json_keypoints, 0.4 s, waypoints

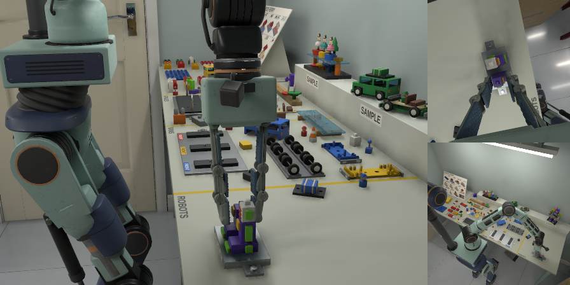R 300 -525 52, 0 -15 -99, -100 0 0, 33. Base. Camera 183 -1118 349, 13 94 -32, 99 -14 -1
{"arm": {"points": [300.2, -507.4, 170.9, 326.0, -525.5, 52.1, 273.4, -525.2, 52.3]}, "base": [0.0, 0.0, 0.000]}

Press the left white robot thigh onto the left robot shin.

{"arm": {"points": [307.5, -501.3, 221.4, 331.1, -519.0, 102.5, 282.5, -517.9, 102.7]}, "base": [0.0, 0.2, 0.000]}
